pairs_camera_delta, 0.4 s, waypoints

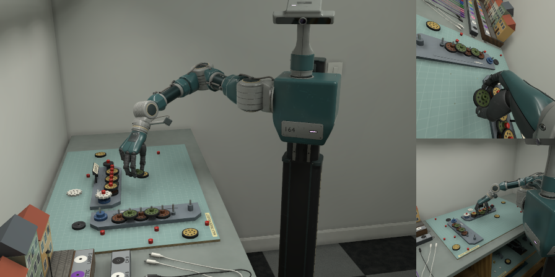R -253 115 1560, 1 95 32, -40 30 -87, 44, tips 15 16 125, 24 75 126, 6 75 125, -10 41 59, -21 41 53. Base. Camera 702, -1 -95 -32

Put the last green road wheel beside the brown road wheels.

position x=+88 y=+39 z=-113 rotation rx=-0.1 ry=-21.9 rz=-7.7 grip=-15 thumb thumb_x=+1 thumb_y=+6 thumb_z=+0 index index_x=+0 index_y=-4 index_z=-1 middle middle_x=+0 middle_y=-1 middle_z=-1 ring ring_x=-1 ring_y=+0 ring_z=+0 little little_x=+0 little_y=+0 little_z=+0 | base forward=+0 left=+0 turn_left=+0.0
